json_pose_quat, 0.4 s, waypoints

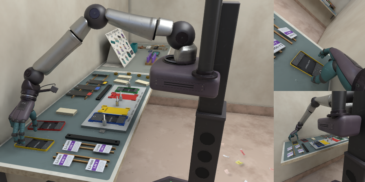R 570 374 45, 0 1 -100, -15 99 1, 77, tips 15 1 124, 23 93 125, 7 93 125, -10 40 66, -22 39 59. Base. Camera -99 981 573, 31 -87 -39, -94 -34 1
{"arm": {"position": [0.570, 0.374, 0.045], "rotation": [0.001, -0.074, 0.997, 0.004], "gripper": 0.077, "thumb": [0.015, 0.001, 0.124], "index": [0.023, 0.093, 0.125], "middle": [0.007, 0.093, 0.125], "ring": [-0.010, 0.040, 0.066], "little": [-0.022, 0.039, 0.059]}, "base": [0.000, 0.000, 0.000]}

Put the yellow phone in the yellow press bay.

{"arm": {"position": [0.572, 0.372, 0.011], "gripper": 0.078, "middle": [0.007, 0.094, 0.125], "ring": [-0.010, 0.040, 0.065], "little": [-0.021, 0.039, 0.059]}}
